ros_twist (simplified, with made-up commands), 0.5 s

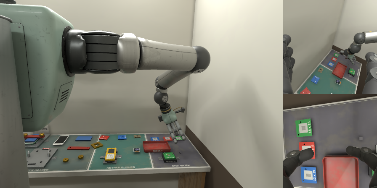R 482 -590 100, 15 -42 -89, -99 -1 -17, 53, tips 0 -36 132, 23 101 130, 0 35 134, -23 103 129. L 502 -119 516, 41 -89 -21, -89 -44 11, 126, tips 0 76 145, 23 -74 147, 0 -74 147, -23 -74 147. Base. Camera -417 -300 500, 98 -10 -20, -10 -100 2

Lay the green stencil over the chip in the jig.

right_twist: {linear: {x: 0.166, y: -0.088, z: -0.062}, angular: {x: 0.03, y: 0.28, z: 0.02}}
right_gripper: {position: 0.054}
right_thumb: {thumb_x: 0.000, thumb_y: 0.000, thumb_z: 0.000}
right_index: {index_x: 0.000, index_y: 0.000, index_z: 0.000}
right_middle: {middle_x: 0.000, middle_y: 0.000, middle_z: 0.000}
right_ring: {ring_x: 0.000, ring_y: 0.000, ring_z: 0.000}
left_twist: {linear: {x: 0.000, y: 0.000, z: 0.000}, angular: {x: 0.00, y: 0.00, z: 0.00}}
left_gripper: {position: 0.126}
left_thumb: {thumb_x: 0.000, thumb_y: 0.000, thumb_z: 0.000}
left_index: {index_x: 0.000, index_y: 0.000, index_z: 0.000}
left_middle: {middle_x: 0.000, middle_y: 0.000, middle_z: 0.000}
left_ring: {ring_x: 0.000, ring_y: 0.000, ring_z: 0.000}
cmd_vel: {linear: {x: 0.000, y: 0.000}, angular: {z: 0.000}}
